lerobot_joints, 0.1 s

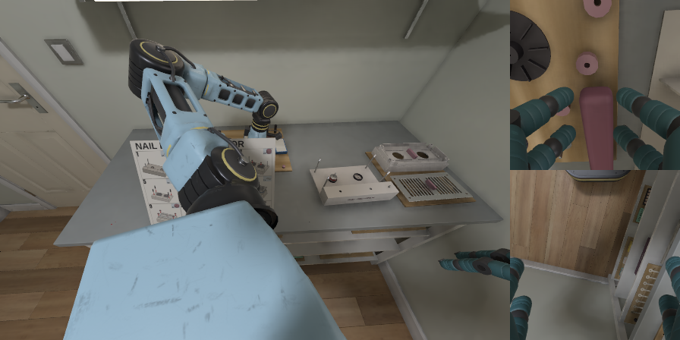R joints 108 22 -87 99 108 -97 -12, 412 -19 274, 0 0 -100, 0 100 0, 112, tips 19 -66 131, 19 66 131, -19 66 131, -19 -66 131. L joints 47 119 -75 111 95 -72 66, 221 571 89, -19 7 -98, -33 -95 0, 34, tips 19 25 131, 19 -25 131, -19 -25 131, -19 24 131. Torso joints 701. Base. Head 72 49. Camera 78 79 578, 20 63 -75, 95 -30 0
{"right_j1.pos": 107.9, "right_j2.pos": 21.8, "right_j3.pos": -87.2, "right_j4.pos": 98.6, "right_j5.pos": 108.0, "right_j6.pos": -96.7, "right_j7.pos": -11.8, "right_grip.pos": 100, "right_thumb_x.pos": 18.6, "right_thumb_y.pos": -65.8, "right_thumb_z.pos": 131.2, "right_index_x.pos": 18.6, "right_index_y.pos": 65.7, "right_index_z.pos": 131.2, "right_middle_x.pos": -18.6, "right_middle_y.pos": 65.7, "right_middle_z.pos": 131.2, "right_ring_x.pos": -18.6, "right_ring_y.pos": -65.7, "right_ring_z.pos": 131.2, "left_j1.pos": 47.1, "left_j2.pos": 118.5, "left_j3.pos": -74.9, "left_j4.pos": 111.0, "left_j5.pos": 95.1, "left_j6.pos": -72.0, "left_j7.pos": 65.7, "left_grip.pos": 30, "left_thumb_x.pos": 18.6, "left_thumb_y.pos": 24.9, "left_thumb_z.pos": 131.1, "left_index_x.pos": 18.6, "left_index_y.pos": -25.0, "left_index_z.pos": 131.1, "left_middle_x.pos": -18.6, "left_middle_y.pos": -24.9, "left_middle_z.pos": 130.9, "left_ring_x.pos": -18.6, "left_ring_y.pos": 24.3, "left_ring_z.pos": 130.9, "t1.pos": 700.7, "forward.pos": 0.0, "left.pos": 0.0, "turn_left.pos": 0.0, "pan.pos": 72.3, "tilt.pos": 48.8}

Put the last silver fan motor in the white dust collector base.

{"right_j1.pos": 107.9, "right_j2.pos": 21.9, "right_j3.pos": -87.2, "right_j4.pos": 98.6, "right_j5.pos": 108.0, "right_j6.pos": -96.7, "right_j7.pos": -11.8, "right_grip.pos": 100, "right_thumb_x.pos": 18.6, "right_thumb_y.pos": -65.8, "right_thumb_z.pos": 131.2, "right_index_x.pos": 18.6, "right_index_y.pos": 65.7, "right_index_z.pos": 131.2, "right_middle_x.pos": -18.6, "right_middle_y.pos": 65.7, "right_middle_z.pos": 131.2, "right_ring_x.pos": -18.6, "right_ring_y.pos": -65.7, "right_ring_z.pos": 131.2, "left_j1.pos": 47.3, "left_j2.pos": 119.1, "left_j3.pos": -75.1, "left_j4.pos": 110.7, "left_j5.pos": 95.1, "left_j6.pos": -71.8, "left_j7.pos": 63.0, "left_grip.pos": 30, "left_thumb_x.pos": 18.6, "left_thumb_y.pos": 24.8, "left_thumb_z.pos": 131.1, "left_index_x.pos": 18.6, "left_index_y.pos": -24.7, "left_index_z.pos": 131.1, "left_middle_x.pos": -18.6, "left_middle_y.pos": -25.0, "left_middle_z.pos": 130.9, "left_ring_x.pos": -18.6, "left_ring_y.pos": 24.6, "left_ring_z.pos": 131.0, "t1.pos": 700.8, "forward.pos": -0.1, "left.pos": -0.2, "turn_left.pos": 0.0, "pan.pos": 72.3, "tilt.pos": 48.8}
